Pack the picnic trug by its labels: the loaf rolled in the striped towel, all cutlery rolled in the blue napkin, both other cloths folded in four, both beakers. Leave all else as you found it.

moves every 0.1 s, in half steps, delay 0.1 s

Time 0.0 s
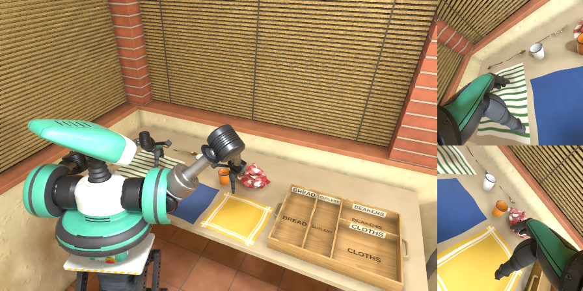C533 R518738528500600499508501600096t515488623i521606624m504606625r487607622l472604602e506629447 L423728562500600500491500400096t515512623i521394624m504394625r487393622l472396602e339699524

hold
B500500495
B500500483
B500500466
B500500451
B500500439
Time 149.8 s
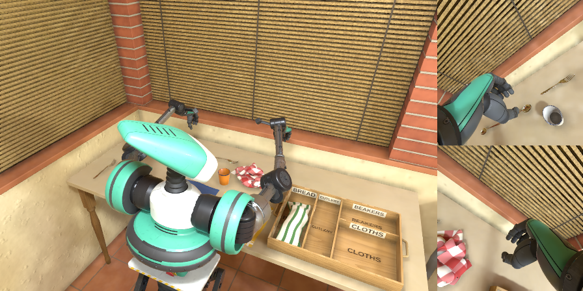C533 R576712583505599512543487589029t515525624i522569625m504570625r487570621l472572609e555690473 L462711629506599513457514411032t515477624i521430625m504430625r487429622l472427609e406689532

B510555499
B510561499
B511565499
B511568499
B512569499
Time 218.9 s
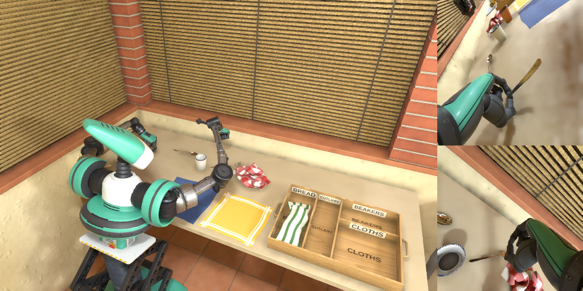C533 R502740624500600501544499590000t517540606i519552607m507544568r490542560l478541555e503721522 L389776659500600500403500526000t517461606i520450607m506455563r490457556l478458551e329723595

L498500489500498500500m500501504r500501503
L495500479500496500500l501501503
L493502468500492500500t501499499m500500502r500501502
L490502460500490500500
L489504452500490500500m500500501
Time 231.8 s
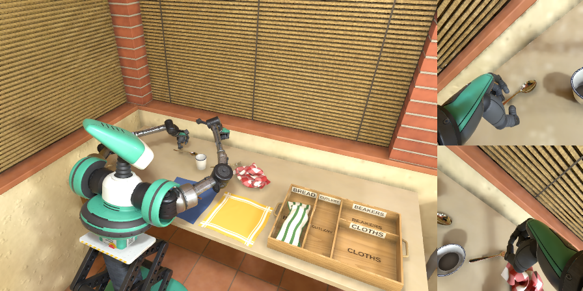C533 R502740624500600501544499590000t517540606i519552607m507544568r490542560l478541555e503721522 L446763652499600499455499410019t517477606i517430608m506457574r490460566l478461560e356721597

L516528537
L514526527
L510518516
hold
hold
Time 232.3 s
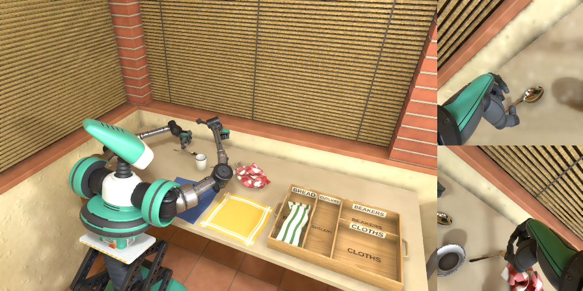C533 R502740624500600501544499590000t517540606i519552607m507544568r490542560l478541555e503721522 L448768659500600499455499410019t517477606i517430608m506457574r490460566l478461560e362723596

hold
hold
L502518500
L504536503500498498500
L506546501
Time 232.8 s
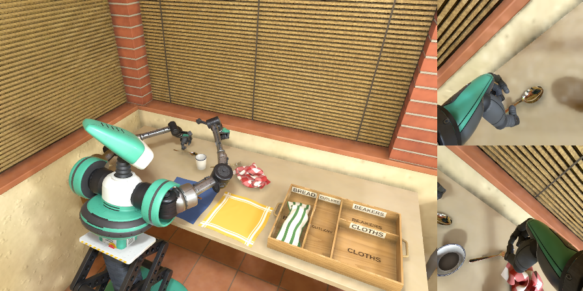C533 R502740624500600501544499590000t517540606i519552607m507544568r490542560l478541555e503721522 L449772659500600500456500410019t517477606i517430608m506457574r490460566l478461560e363725596

L504544501
L502544500502500500500
L500542500
L500526500
hold
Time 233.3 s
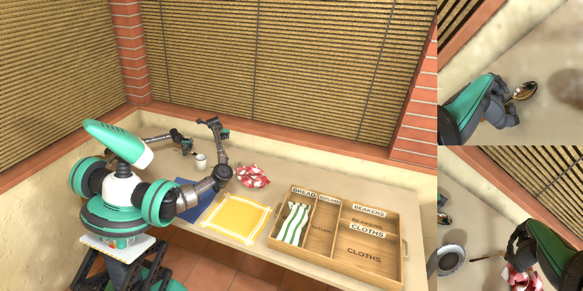C533 R502740624500600501544499590000t517540606i519552607m507544568r490542560l478541555e503721522 L449782659500600500456500410019t517477606i517430608m506457574r490460566l478461560e364729595

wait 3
L500500500
L500502500
hold
L500502498
L500502498
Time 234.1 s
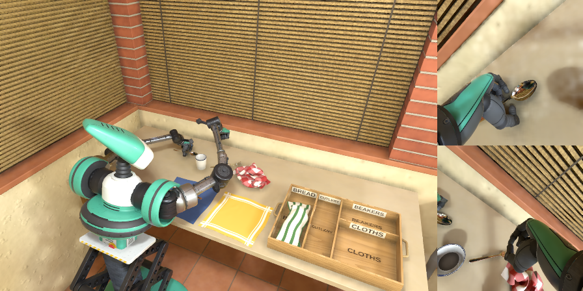C533 R502740624500600501544499590000t517540606i519552607m507544568r490542560l478541555e503721522 L449783659500600500456501410019t517477606i517430608m506457574r490460566l478461560e364730595

L500502500
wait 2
Lt500497500i500503500
Lt500495500i500505500
hold
Li500505500
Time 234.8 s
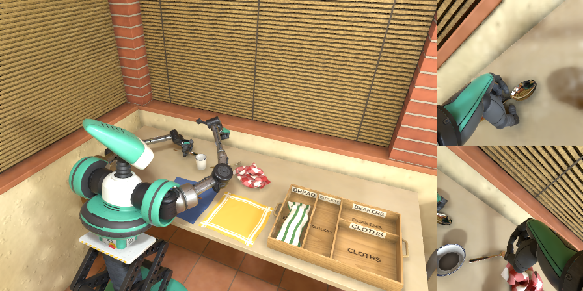C533 R502740624500600501544499590000t517540606i519552607m507544568r490542560l478541555e503721522 L449783659500600501456501410014t517473606i517433607m506457574r490460566l478461560e364730595

Lt500498500i500505500
hold
L500502498t501498500i501505500
Lt501497500i501505500
Lt500497500
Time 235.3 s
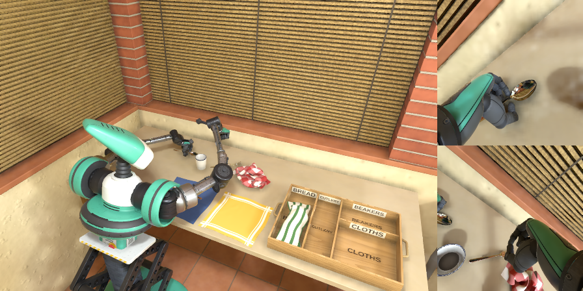C533 R502740624500600501544499590000t517540606i519552607m507544568r490542560l478541555e503721522 L449783659500600501456501410007t517470606i518440607m506457574r490460566l478461560e364730595

Lt500496500i500504500
Lt500496500i500504500
Lt500496500i500504501
Lt500497500i500504500
Lt500497500i500504500
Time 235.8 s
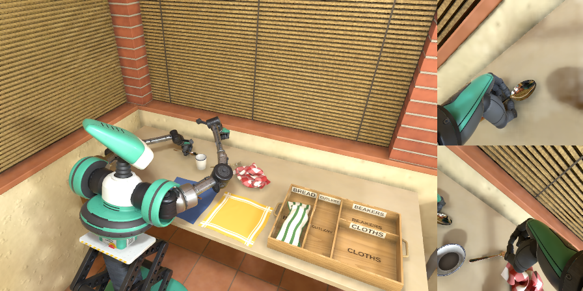C533 R502740624500600501544499590000t517540606i519552607m507544568r490542560l478541555e503721522 L450783659500600501456501410000t518464606i519446608m507457574r490460566l478461560e364730595

Lt500497500
Lt500497500
Lt500496500
Lt500496500
Lt500500499i500500501
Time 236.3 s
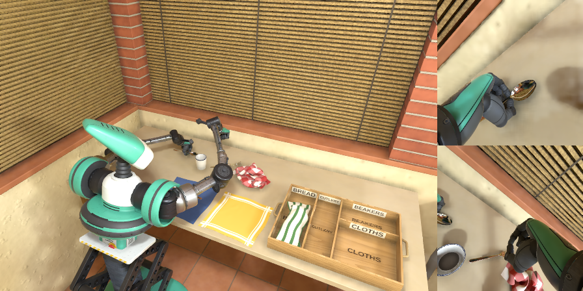C533 R502740624500600501544499590000t517540606i519552607m507544568r490542560l478541555e503721522 L450783659500600501456501410000t518461607i519448608m507457574r490460566l478461560e364730595

Lt500498499i500503499m500500499r500500499l501500499
Lt501497498i501504498m500500497r500500497l501500497
Li501504498
Lm500500497r500500497l501500497
Lm500500497r500500497l501500498
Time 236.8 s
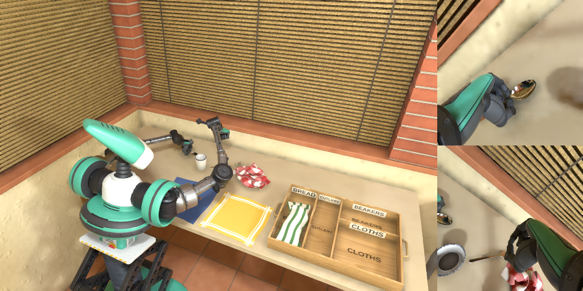C533 R502740624500600501544499590000t517540606i519552607m507544568r490542560l478541555e503721522 L449783659500600501456501410000t518460606i520449607m507457571r490460563l479461557e364730595

Lm500500497l500500498
L500498500m500500497r500500497l500500498
L500494500m500500497l500499498
L500488500m500500497r500499498
L500484500m500499498l500499499
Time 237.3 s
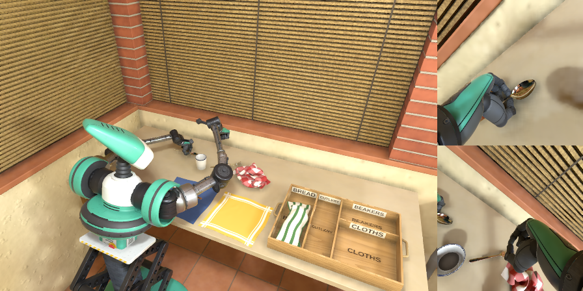C533 R502740624500600501544499590000t517540606i519552607m507544568r490542560l478541555e503721522 L450782659500600500456501410000t518460606i520449607m507457566r490460559l479460553e364730595

L500482500r500499499l500499499
L500484498m500499499r500499499
L500484498
L498490500r499499499
L498494500498500500500
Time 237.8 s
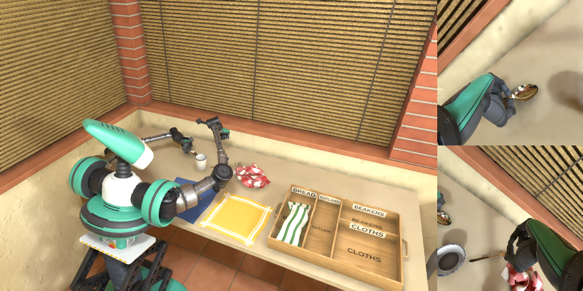C533 R502740624500600501544499590000t517540606i519552607m507544568r490542560l478541555e503721522 L450779659500600501456501410000t518460606i520449607m507455564r490458558l478459553e364728595

Lt500498499i500502499m500500501r500499501
Lm500501502r500500502l500501501
Lm500501503l501501502
L497500491500498500500
L493500483502496500500r500500501
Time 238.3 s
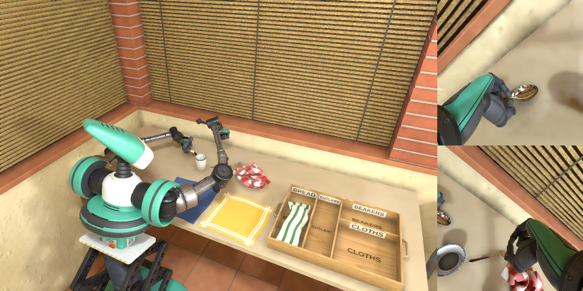C533 R502740624500600501544499590000t517540606i519552607m507544568r490542560l478541555e503721522 L449778659501600500457500410000t518460606i519449607m507456567r490458560l479460554e363728595

L488500474502494500500
L487500468500494500500m500500501
L486500461498492502500
L484500459500492502500
L483498457500492500500
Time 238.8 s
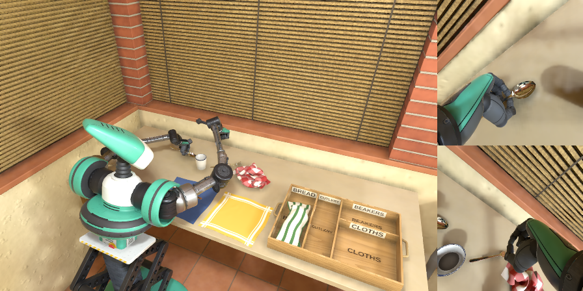C533 R502740624500600501544499590000t517540606i519552607m507544568r490542560l478541555e503721522 L446779650500600501462500407000t518460606i519449607m507456568r490458560l479460554e356729597

L483498455500492500500e471494504
L483498455498492502500
L483498457498490502500t500497499m500500499
L483500457500490500500i501503498r500500499l500499499
L483500457500492500500t501496498m500499498r500500498
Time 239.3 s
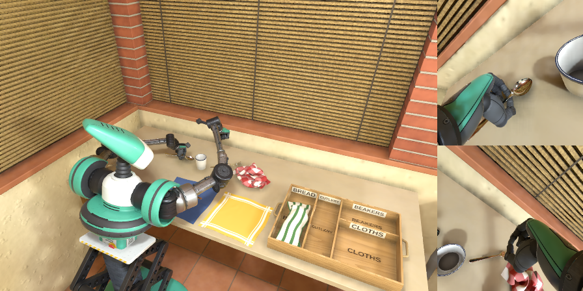C533 R502740624500600501544499590000t517540606i519552607m507544568r490542560l478541555e503720522 L442778640500600500470500405000t517460606i519449607m507456567r490458560l479460554e351728597

L483500455500492502500t501497498
L485498455498492502500t501496498l500500499
L487498455498492502500i500504498m500500499
L489498456500492500500r500499499e494496501
L489500454500494500500m500500499
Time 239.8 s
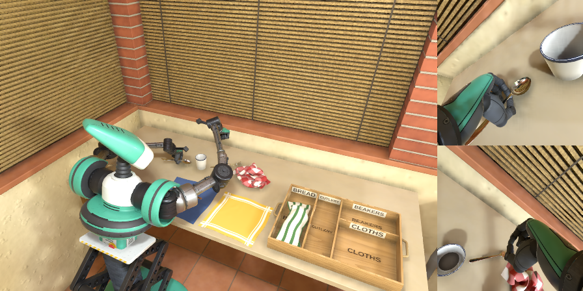C533 R502740624500600501544499590000t517540606i519552607m507544568r490542560l478541555e503721522 L438778628500600500477500403000t518460606i519449607m507456565r490458558l478459553e347729597

L491500454500496500500
L495500455t500498499i500502499
L497498453m500500501r500501501l501500501
L499498453m500500502r500501502
L500498451
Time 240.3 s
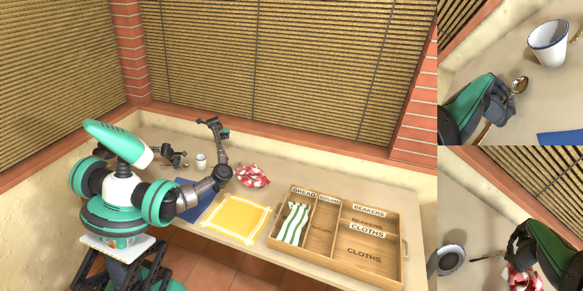C533 R502740624500600501544499590000t517540606i519552607m507544568r490542560l478541555e503721522 L437778615500600501479501402000t517460606i519449608m507456566r490458559l479459553e345730597

L500500451m500500502l500500501e508498499
L500500451e510496500
L501498454500500502500
L499498453
L501498456
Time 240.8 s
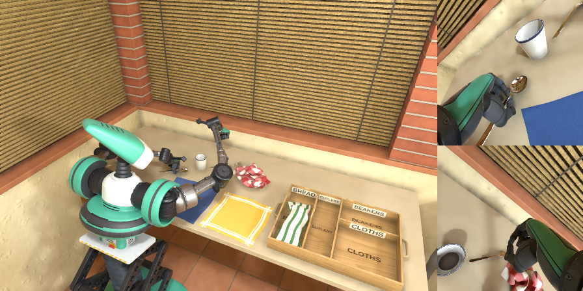C533 R502740624500600501544499590000t517540606i519552607m507544568r490542560l478541555e503720522 L437778602500600501479501402000t517460606i519449608m507456567r490458560l478459554e348730597

L500500460
L500500464r500500501
L499498469
L499498478
L501498484
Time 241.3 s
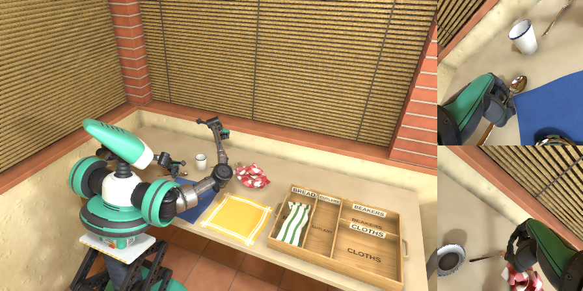C533 R502740624500600501544499590000t517540606i519552607m507544568r490542560l478541555e503720522 L437778594500600501479501402000t517460606i519449608m507456567r490458561l478459554e350731597

L502500490
hold
hold
hold
L498498498500502500500
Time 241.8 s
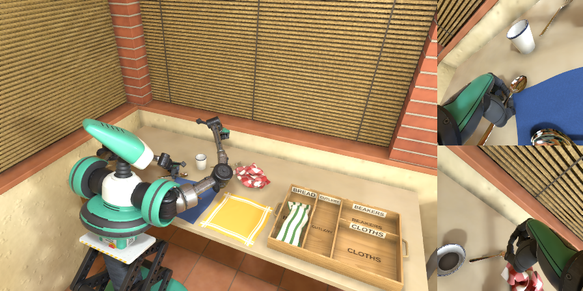C533 R502740624500600501544499590000t517540606i519552607m507544568r490542560l478541555e503720522 L437778593500600501479500402000t517460606i519449608m507456567r490458561l478459554e351732597

L499498494500504500500
L501498492500506500500
L502498490500508500500
L502498488500510500500
L500498486498512500500
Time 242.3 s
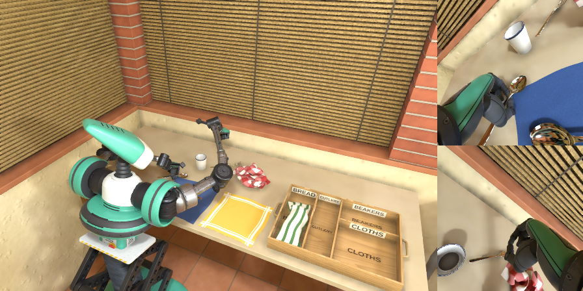C533 R502740624500600501544499590000t517540606i519552607m507544568r490542560l478541555e503720522 L437778591500600501474500403000t517460606i519449608m507456567r490458561l478459554e351732597

L501498484498512500500
L502498486500510498500e496492501
L502498486500510500500
L502496486500512500500
L504498486500512500500
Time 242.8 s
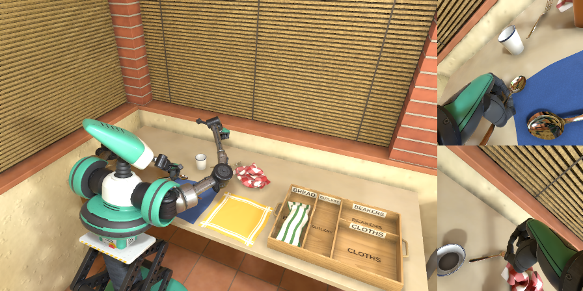C533 R502740624500600501544499590000t517540606i519552607m507544568r490542560l478541555e503720522 L438778587500600500464500407000t517460606i519449608m507456567r490458561l478459554e350730597

L506498487500510500500
L508498487498512500500
L510498487498512500500
L512500488500510500500
L514500488500510498500
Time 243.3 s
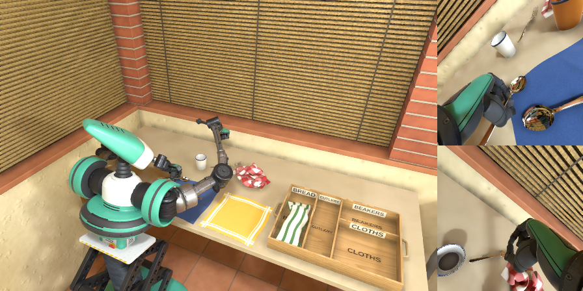C533 R502740624500600501544499590000t517540606i519552607m507544568r490542560l478541555e503720522 L440777584500600500455500411000t517460606i519449608m507456567r490458561l478459554e350731597

L516498488500512498500
L516498490500512500500
L516498490500510500500
L516498490500510500500
L516498488500512500500
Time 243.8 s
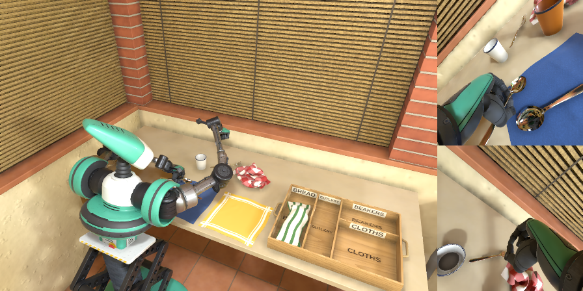C533 R502740624500600501544499590000t517540606i519552607m507544568r490542560l478541555e503720522 L444777581500600500446500416000t517460606i519449608m507456567r490458561l478459554e353731597

L516498488500512500500
L516500488500510498500
L516500490500510500500
L516500490500512500500
L516498490500512500500e508492501
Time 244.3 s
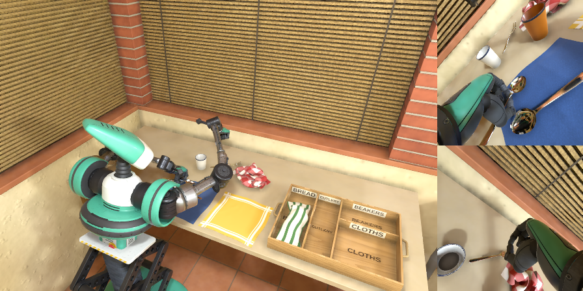C533 R502740624500600501544499590000t517540606i519552607m507544568r490542560l478541555e503720522 L448777579500600500438500421000t517460606i519449608m507456567r490458561l478459554e355731596

L516498490500510500500
L516498488500510500500
L516498488500512498500
L516498488500512498500
L516498488500512500500
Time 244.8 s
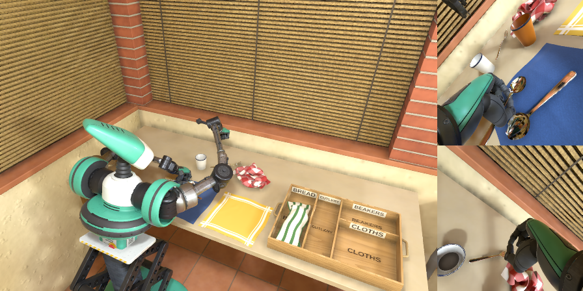C533 R502740624500600501544499590000t517540606i519552607m507544568r490542560l478541555e503721522 L453777576500600500430500429000t517460606i519449608m507456567r490458561l478459554e358730596

L516498488500510500500
L516498486500510500500
L517500482500512500500
L517500480500512500500
L517500480500510500500
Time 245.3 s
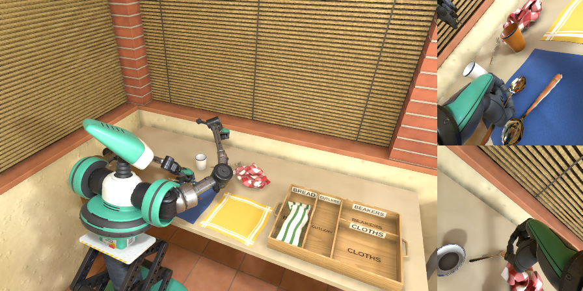C533 R502740624500600501544499590000t517540606i519552607m507544568r490542560l478541555e503721522 L457777572500600500423500436000t517460606i519449608m507456567r490458561l478459554e362730595

L518498478500510498500
L517498480500510498500
L515498482500508500500
L512498486500506500500e515494496
L510500489500506500500e511492498
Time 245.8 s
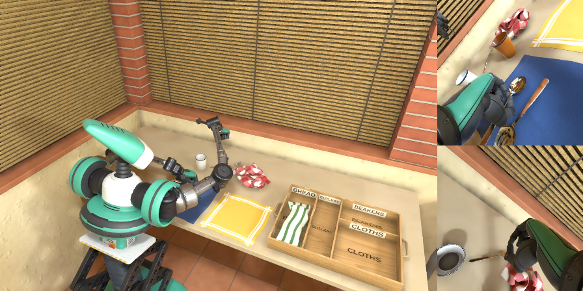C533 R502740624500600501544499590000t517540606i519552607m507544568r490542560l478541555e503721522 L462777567500600500418500442000t517460606i519449608m507456567r490458561l478459554e366730594

L506500491
L503498494
hold
hold
hold
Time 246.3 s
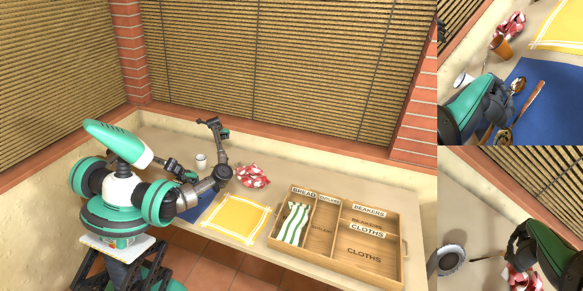C533 R502740624500600501544499590000t517540606i519552607m507544568r490542560l478541555e503721522 L463777566500600500417500444000t517460606i519449608m507456567r490458561l478459554e367730594

L500500498500502500500
L501500494500504500500
L503500492500506500500
L503500492500508500500
L505500493500508500500
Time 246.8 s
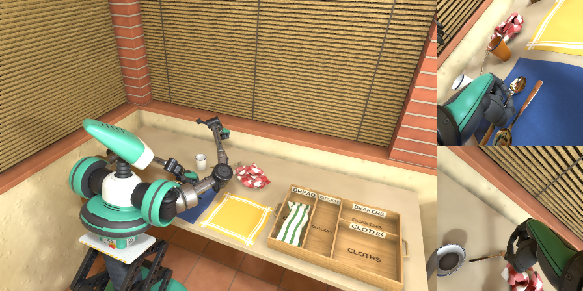C533 R502740624500600501544499590000t517540606i519552607m507544568r490542560l478541555e503721522 L463777565500600500415500447000t517460606i519449608m507456567r490458561l478459554e367730594

L506500491500506500500
L504500490500506500500
L504500490500506500500
L504500490500506500500
L504502490500506500500
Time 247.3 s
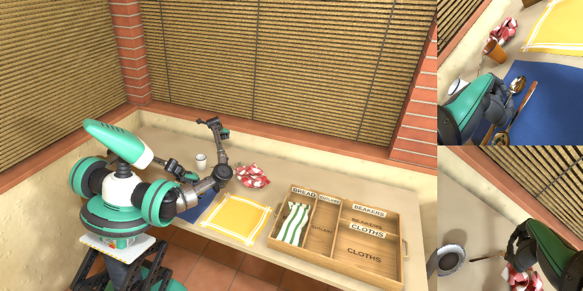C533 R502740624500600501544499590000t517540606i519552607m507544568r490542560l478541555e503721522 L465778563500600500412500452000t517460606i519449608m507456567r490458561l478459554e368730594

L503506492500506500500
L503510494
L501510496
L500508498
L500504498
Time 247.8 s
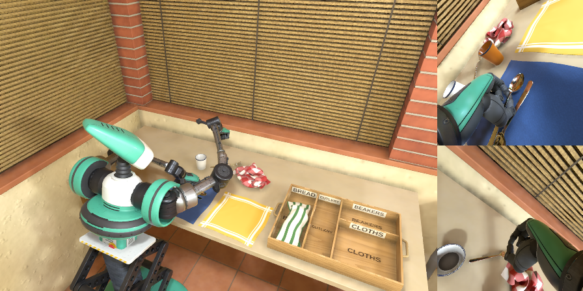C533 R502740624500600501544499590000t517540606i519552607m507544568r490542560l478541555e503721522 L465780561500600500411500455000t517460606i519449608m507456567r490458561l478459554e369731593

hold
hold
L498500500
Lt500502500i500497500m499500502r500501501l500501501
Lt500508500i499489500m499502504r500500502l501502503
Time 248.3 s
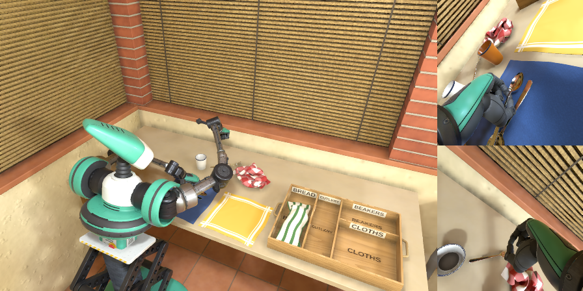C533 R502740624500600501544499590000t517540606i519552607m507544568r490542560l478541555e503721522 L465780561500600500411500455000t517461606i519449608m507456568r490459561l478460555e369732593

Lt500512500i498484500m500501505r500499503l500501504
Lt500512500i498486500m500501504r500500503l500501504
Lt500508501l500500502
Lt500505501m500499502
Lr500501501
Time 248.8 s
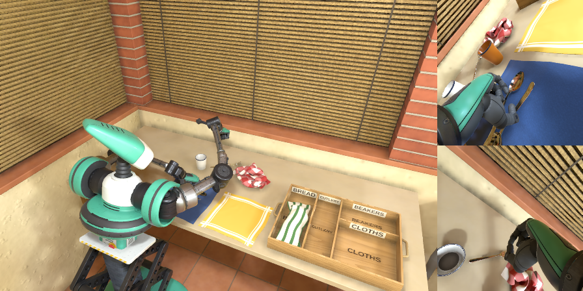C533 R502740624500600501544499590000t517540606i519552607m507544568r490542560l478541555e503721522 L465780561500600500411500455014t517474606i517432608m506457573r490459564l478461559e369732593

hold
Lt499502500r500501501
hold
hold
hold
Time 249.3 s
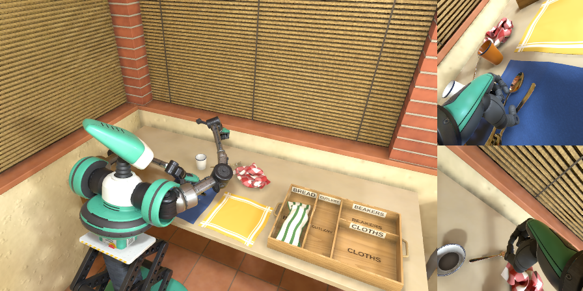C533 R502740624500600501544499590000t517540606i519552607m507544568r490542560l478541555e503721522 L465780561500600500411500455018t517476606i517431608m506456574r490460566l479461559e369732593

Lt500499500
L500502500
hold
hold
Lt500499500
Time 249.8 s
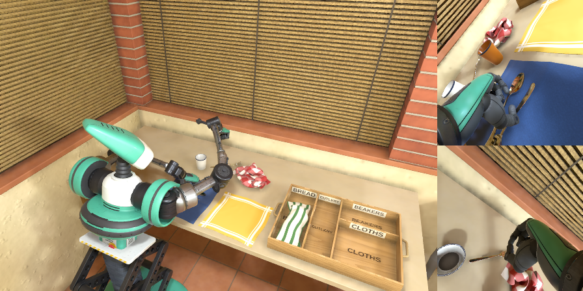C533 R502740624500600501544499590000t517540606i519552607m507544568r490542560l478541555e503721522 L465780561500600500411500455017t517475606i517431608m506456574r490460566l479461559e369732593

L500498500
R500502500500498500500 L500484500
R502506500500496500500 L500464500
R504510499500494500500 L498442502
R506512499500494500500 L491432503e493464507
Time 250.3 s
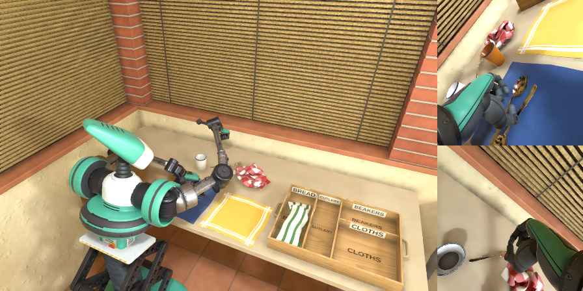C533 R502741624500600501541499591000t517540606i519552607m507544568r490542560l478541555e503721522 L465774562500600500411500455016t517475606i517431608m506456574r490460566l479461559e369729594

R506514499500492500500t500501500i500500499m500500501r500499501l501499501 L477438517500504500500e472466512
R504516499500490500500t500499500i500503500m500499503r500498503l500500502 L461450530500508500500i500501500
R504516499500490500500t500497500i499505500m500500505r500498504l500500502 L442464547498510500500
R504516501500490500500i499504501m500500505l500500502 L428478555498510500500
R506516499500492500500i499503501m500500502r500500502l500500502 L422484560500510500500
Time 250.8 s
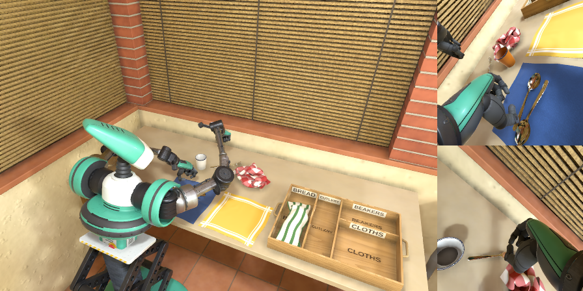C533 R503745624500600501534499594000t517538606i519556607m507544573r490539564l478540557e504724520 L453762571501600500408500460015t517474606i517432608m506456574r490460566l479461559e353724597

R506516499500492500500t500498500i500502500m500500501 L422486559500510500500e396494502
R506516499500490500500r500501501l500500501 L424484559500512502500e400492494
R506516499500490500500i500502500r500501501 L424484561500512502500e403494487
R506514499500490500500t500499500 L424484561500510500500e406496479
R506518499500490500500t500498500l501499501 L424486559500510500500e411498474
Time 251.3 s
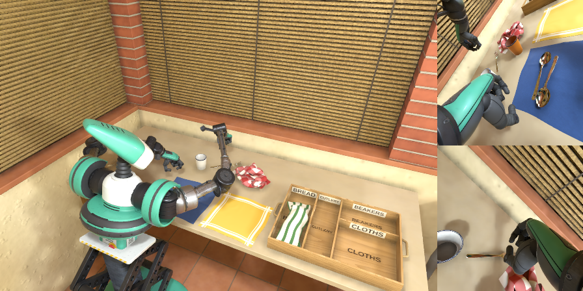C533 R505749624500600501527499596000t517536606i519558608m507544574r490540566l478540559e505725519 L435759585501600500405501469015t517474606i517432608m506456574r490460566l479461559e332723596

R506516499500490500500 L422486557500512502500t500499500e414496470
R506516499500492500500i499502500 L421490554500512502500e420496465
R508518499500492500500 L417494550500516500500e423498460
R506514499500490500500t500499501 L414498545500520500500
R506518499500490500500i500501500 L411502541500522500500
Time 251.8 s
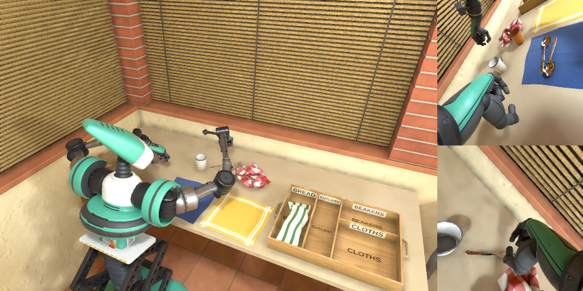C533 R507754624500600500517500599003t517534606i518561608m507544574r490541566l479539560e505728518 L412756600501600500402501482014t517474606i517432608m506456574r490460566l479461559e305723585

R506516499500492498500t500498500i500501500 L411502539500522502500
R506516499500492500500 L409502538500522502500
R506514499500490500500t500498500i500501500 L409504536500522500500
R506516499500490500500 L409504536500522500500t500497499i500503499m500500499r500500499
R506516499500490500500i500502500 L409504536500522502500t501500500i500501500m500501500r500500501
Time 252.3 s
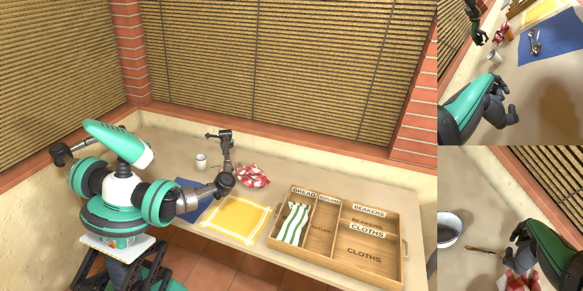C533 R508758624500600500509500600006t517531606i518562608m507544574r490541566l479539560e505730518 L388757609501600500400501502014t517473606i517433607m506456574r490460566l479461559e291721572

R508518499500490500500i500501500 L409504538500522502500m500501500
R508516499500490500500t500499500i499502500 L409504536500522500500t500501500r500500501
R506516499500492500500 L410506534500524500500m500499500
R504516499500492500500t501498500i500501500 L408508530500522502500
R506518499500490500500t500499500 L408514520500518502500
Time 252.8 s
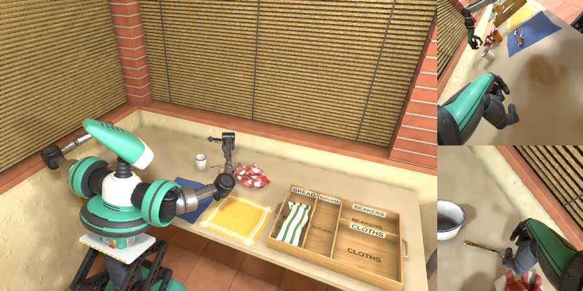C533 R510762624500600500501500600008t517531606i518564608m507544574r490541566l479539560e505731518 L366758618501600500402501520013t517473606i517433608m506457574r490460566l479461559e287720566

R506516499500490500500t500498500i500501500 L407520512500516502500
R506514499500490500500 L407526501500514502500
R506514499500490500500i500501500 L407528497500514502500
R506516501500492500500t500499500 L412528496500512500500
R506516501500492500500t500499500i500501500 L419526497500512500500e486498475
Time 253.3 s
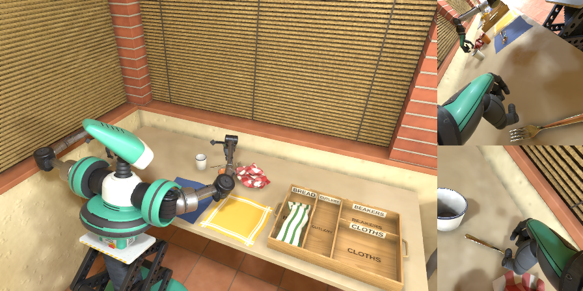C533 R512767624500600500492500600011t517528606i518565608m507544574r490541566l479539560e504733518 L340765619501600500406501534014t517473606i517433608m506456574r490460566l479461559e281717557

R504514499500492500500 L432522497500510502500
R504510499500494500500 L441516499500508502500
R502506498 L456514497500506502500
R502504500500498500500 L468510497500504500500
L482504499
